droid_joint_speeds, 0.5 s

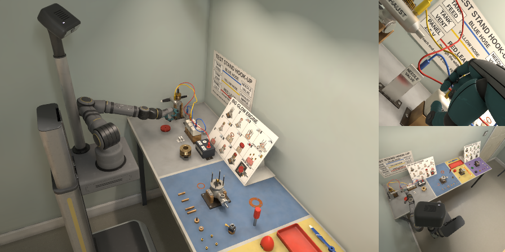R joints -109 82 -75 123 0 -12 86, 499 237 105, 59 -2 -81, 81 1 59, 10, tips 14 23 91, 15 55 92, 5 36 63. Torso joints 575. Base. Camera -76 -1192 1108, 35 75 -57, 91 -41 2

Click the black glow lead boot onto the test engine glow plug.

[0.12, 0.84, -0.20, -0.29, 0.34, 0.16, 0.04, 0.87, 0.000, 0.000, 0.000, 0.000, 0.000, 0.000, 0.000, 0.000, 0.000, 0.000, 0.000, 0.000, 0.000]
